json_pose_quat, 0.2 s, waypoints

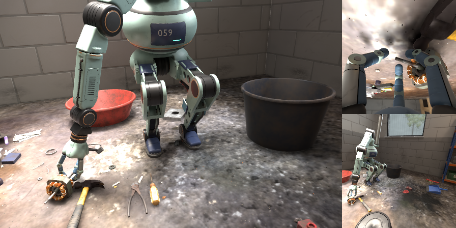R 146 -456 42, 3 -35 -94, 91 -39 17, 36, tips 0 -32 147, 20 11 149, -20 12 149. Camera 1027 -264 592, -90 23 -37, 27 96 -5
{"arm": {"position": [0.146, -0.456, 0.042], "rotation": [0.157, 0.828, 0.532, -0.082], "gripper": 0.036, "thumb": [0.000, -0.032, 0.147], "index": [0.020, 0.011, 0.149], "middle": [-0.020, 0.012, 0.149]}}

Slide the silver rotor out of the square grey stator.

{"arm": {"gripper": 0.022, "index": [0.009, 0.005, 0.147], "middle": [-0.009, 0.006, 0.147]}}
